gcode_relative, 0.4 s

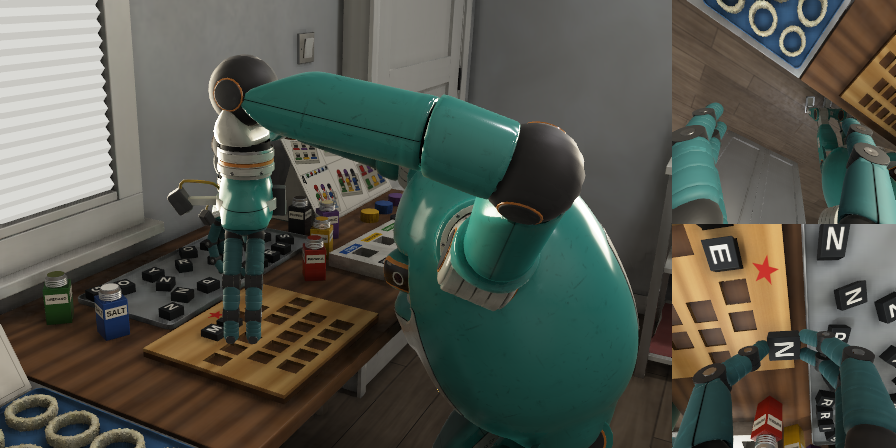R 450 -120 82, 0 0 -100, 83 -55 1, 31, tips 0 -24 145, 12 24 147, -12 24 147. L 372 402 257, 0 0 -100, 0 -100 0, 126, tips 0 75 145, 12 -74 147, -12 -74 147. Base. Camera 293 1153 606, -2 -95 -32, -100 2 2

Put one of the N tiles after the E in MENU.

T1 G91 G1 X-15.2 Y76.7 Z-15.2 A0.2 B0.3 C2.7 S16.2
